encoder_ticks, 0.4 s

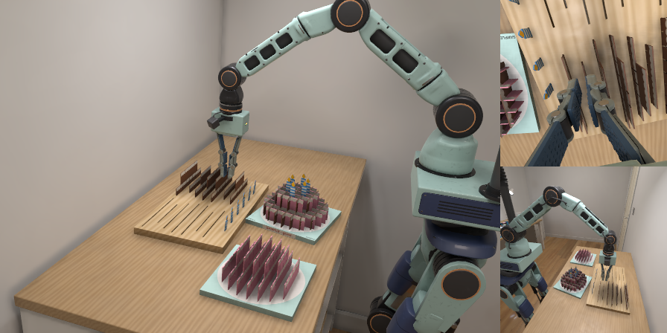R joints -1 48 0 81 0 51 -87, 617 4 111, 1 -1 -100, 100 -3 1, 10. Torso joints 432. Base. Camera 212 1281 669, 24 -90 -37, -96 -28 6
2038,2593,2045,2968,2042,2625,1056,10,432,0,0,2048

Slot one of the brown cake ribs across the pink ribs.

2039,2629,2047,2969,2040,2587,1058,10,432,0,0,2048
